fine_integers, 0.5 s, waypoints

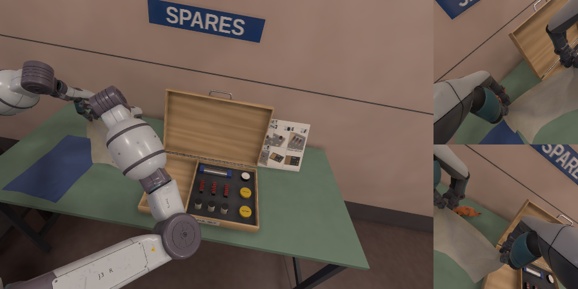R 718 23 337, 1 0 -100, 95 32 1, 0, tips 22 48 154, 30 63 155, 7 59 153. L 675 233 336, -1 0 -100, -99 -13 1, 0, tips 18 -59 150, 32 -67 154, 4 -67 153. Base. Camera 295 -563 928, 67 31 -67, 52 -84 13
71814,2257,33705,18309,25478,142,0,2179,4763,15352,3049,6268,15497,680,5942,15258,67458,23271,33567,23632,-20646,-75,0,1846,-5875,14950,3205,-6734,15413,443,-6721,15307,0,0,0

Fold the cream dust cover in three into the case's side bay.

70277,-2582,34538,21252,23111,12,49,2652,8668,13501,2790,3568,14151,693,5142,14775,71723,18709,34408,20810,-23412,8,0,2604,-8372,13633,2883,-4504,14389,631,-5606,14809,-27,-39,0
